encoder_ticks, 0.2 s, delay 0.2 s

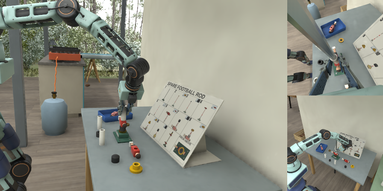R joints 20 73 -19 59 52 79 -142, 592 -146 137, 2 61 -80, 100 -3 -1, 23. Torso joints 408. Base. Camera 312 -1082 453, 36 90 -23, 93 -35 7
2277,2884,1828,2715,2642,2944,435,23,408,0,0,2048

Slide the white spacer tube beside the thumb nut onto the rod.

2274,2883,1828,2721,2642,2935,431,56,408,0,0,2048
